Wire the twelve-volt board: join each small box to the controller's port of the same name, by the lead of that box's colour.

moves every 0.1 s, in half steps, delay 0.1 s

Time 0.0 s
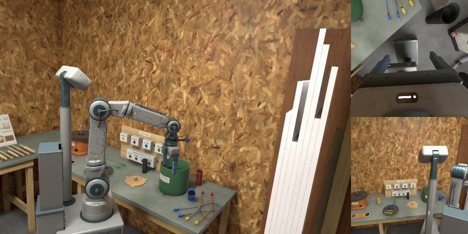C512 R506638555500600499542500409110e421561539

hold
B500500502
B500500508
B500500516
B500500526
B500500534
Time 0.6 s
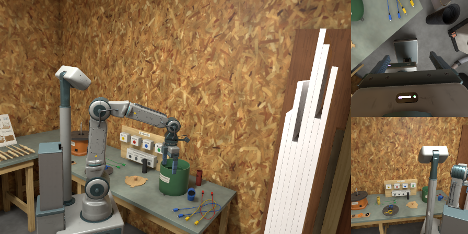C512 R506638558500600499545500411110e421561539

B500500541
R500500503 B500500548
B500500555
B500500562
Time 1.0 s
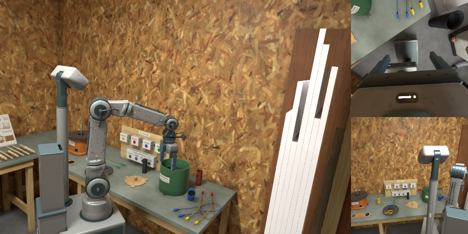C512 R503638567500600499553500415110e420561541

B500500568
B500500573
B500500578
B500500582
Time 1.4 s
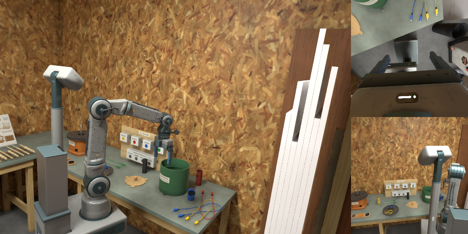C512 R493638587500600499570500429110e418561544

B500500585
B500500588
B500500590
R498500500 B500500591
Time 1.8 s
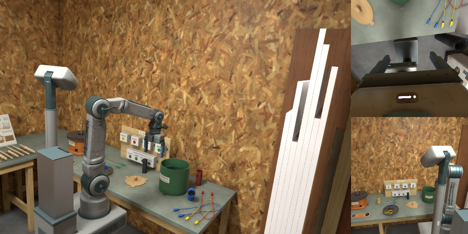C512 R480638604500600499583500444110e416561546

B500500591
B500500591
B500500590
B500500587
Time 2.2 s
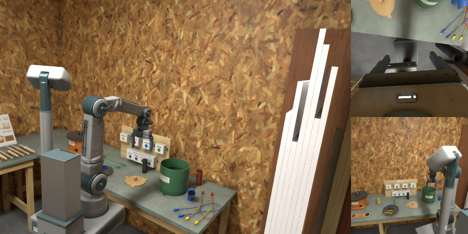C512 R459638620500600499594500467110e412561548

B500500584
B500500580
B500500576
R502500501 B500500571
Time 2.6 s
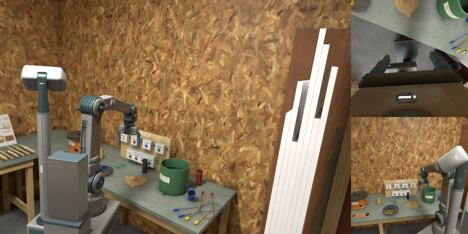C512 R437638631500600499600500490110e408561549

B500500565
B500500559
B500500552
B500500544
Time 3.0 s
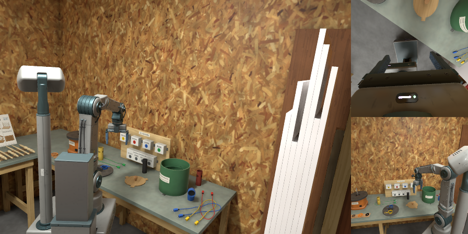C512 R418638635500600499600500509110e405561549

B500500536
R503500499 B500500528
B500500521
B500500513
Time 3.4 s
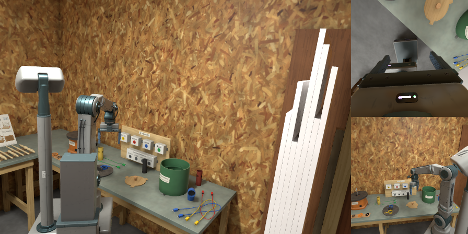C512 R407638636501600500598500520110e403561549

B501500504
B505500491
B511500477
R502500501 B519499461
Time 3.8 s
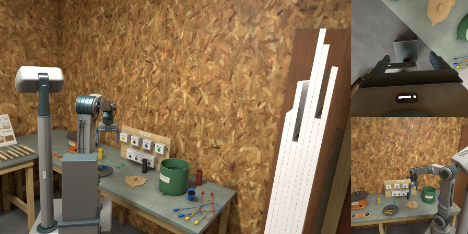C512 R405638636501600500598500522110e403561550

B526499447
B531498436
B535498429
R502500501 B539497423
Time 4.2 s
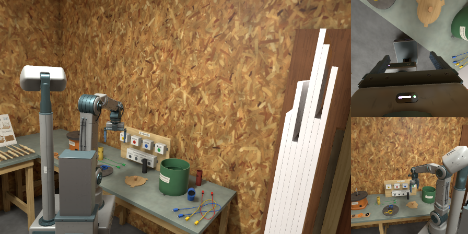C512 R418638644501600500600500509110e403561559

B541497420
B541497419
R503500499 B539497422
B537497427
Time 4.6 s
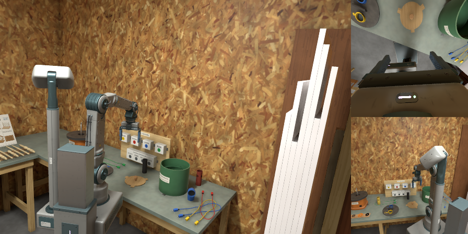C512 R440638655500600499599500486110e407561575

B533498435
R500500500 B528498447
B521499460
B514499472
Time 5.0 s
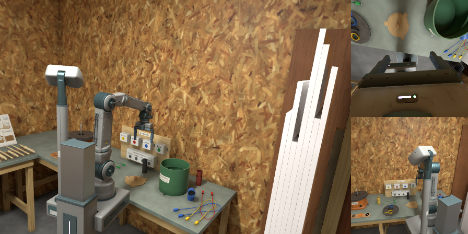C512 R461638660500600499595500468110e414561587

R498500500 B507499487
R496500500
hold
hold
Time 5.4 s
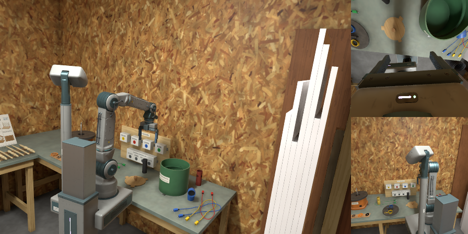C512 R467638661500600499593500463110e416561591

hold
B500500500
E487503
E462508
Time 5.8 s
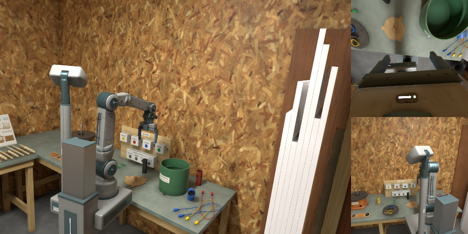C512 R466638661500600499593500463110e416561591

E426515
E392521
E367526
E355529
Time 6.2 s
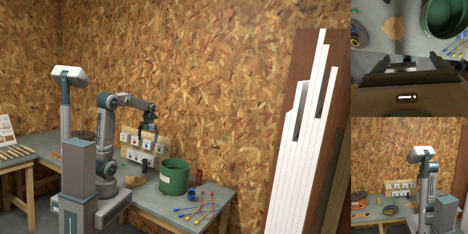C512 R466638661500600499593500463110e416561591

E359528
E377525
E408518
E445511
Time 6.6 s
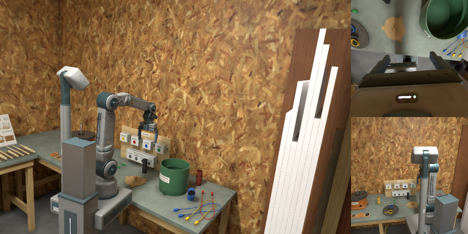C512 R466638661500600499593500463110e416561591

hold
hold
hold
hold
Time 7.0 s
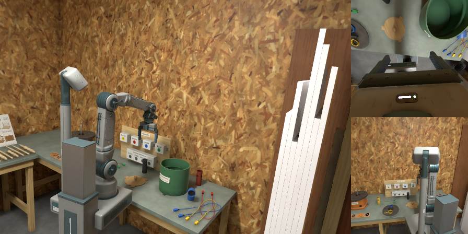C512 R466638661500600499593500463110e416561591

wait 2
R495512521500500500489
R488528546503500500479
R481554573508504496500
R477572585516508492489
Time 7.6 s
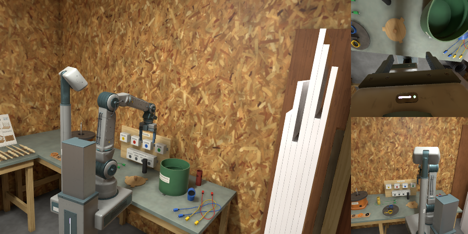C512 R465642667501600501593500463089e418562595

R473586590524510491500
R474590595531512488490
R474590595534514485500
R476588597536514482490
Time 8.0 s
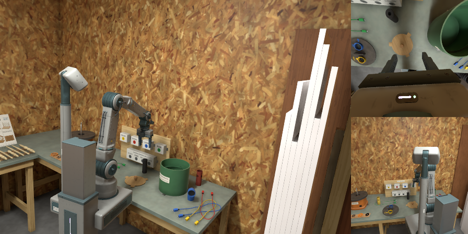C512 R460659685508598517590500456067e421563604

R476590597534514481500
R477590595531514481500
R479590592526512485500
R481586583523508489500
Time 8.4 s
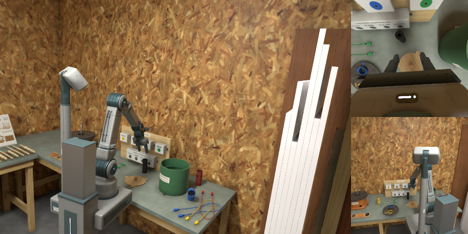C512 R456675701521592534586499449057e423565616

R491570563515504494500
R500552540
R507526518
R505510506
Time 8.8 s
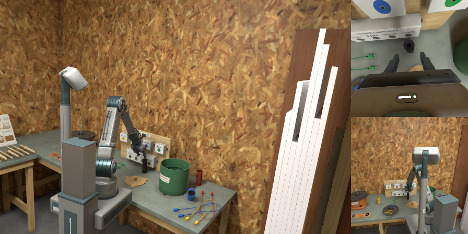C512 R453690714527587542584500446057e417573634

hold
hold
R500500500
R504508505
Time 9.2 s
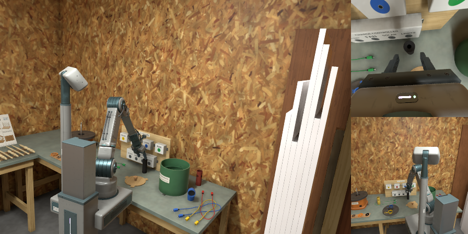C512 R454691715527587542584500446057e417573636

R509524514
R517544527
R522560534
R523564537
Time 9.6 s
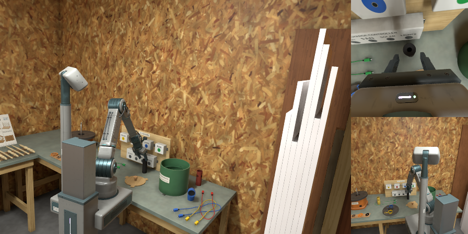C512 R456699720527587542584500446057e418579644

R522562531
R517550525
R510534517
R506518509
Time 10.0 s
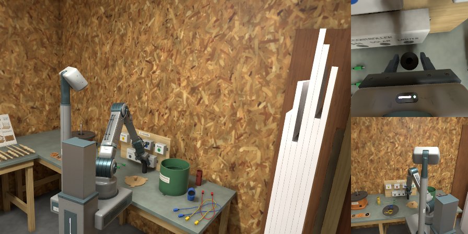C512 R460709725527587542584500445057e419587654

hold
hold
hold
R500500500500500500497
hold
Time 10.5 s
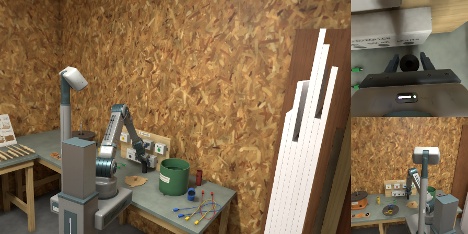C512 R460710725527587542584500446057e419588655

R500500500500500500497
hold
R500500500500500500497
hold
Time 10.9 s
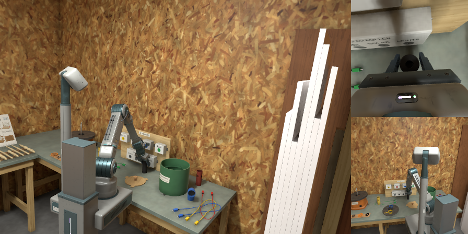C512 R460710725527587542584500446052e419588655

R500500500500500500497
hold
R500500500500500500497
hold
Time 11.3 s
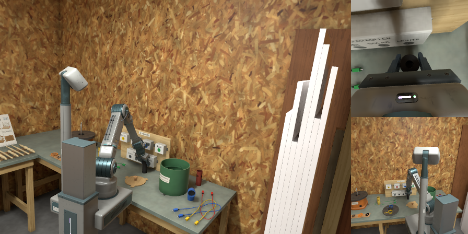C512 R460710725527587542584500446046e419588655

R500500500500500500497
hold
R500498500500500500497
hold
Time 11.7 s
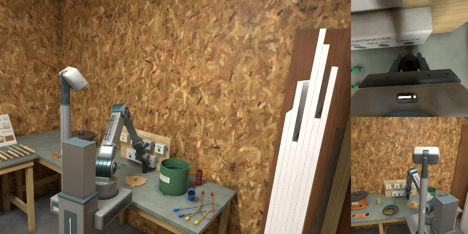C512 R460710726527587542584500445040e419588655

R500498500500500500497
R500500500
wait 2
R494480498
R485458496
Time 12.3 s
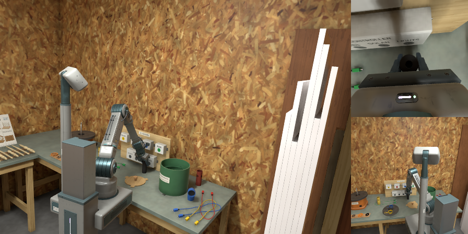C512 R460710726527587542584500445036e419588655

R466436492
R444430488
R418426487
R400430483
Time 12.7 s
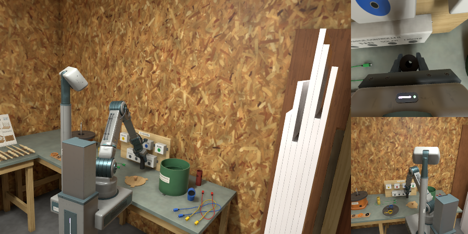C512 R454699724527587542584500446036e416581647

R387436484
R382446485
R378454490
R376460490
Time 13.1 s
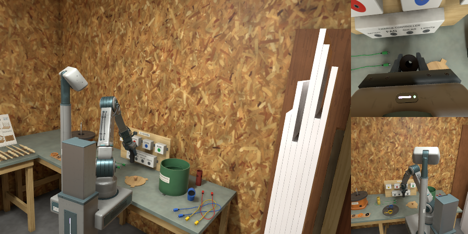C512 R432686721527586542584500446036e404573635

R374466496
R371474499
R372482505499500502500
R370488508
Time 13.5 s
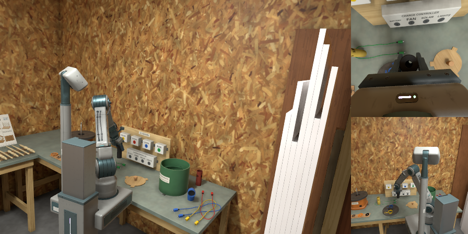C512 R404679720528586542584500445036e392572627

R372496512
R368504517
R372512522
R374520529
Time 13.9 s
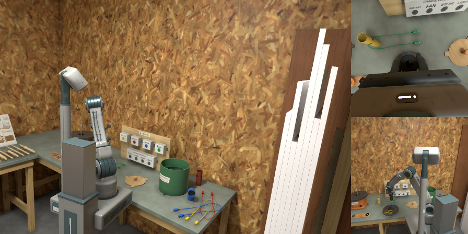C512 R381678723527587542584500445036e384575629

R379530532
R383540538
R389552542
R397562545
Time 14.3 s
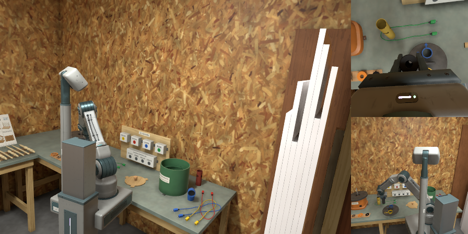C512 R356684729528587542584500445036e371586636

R409572545
R423578540
R447574531
R466566522
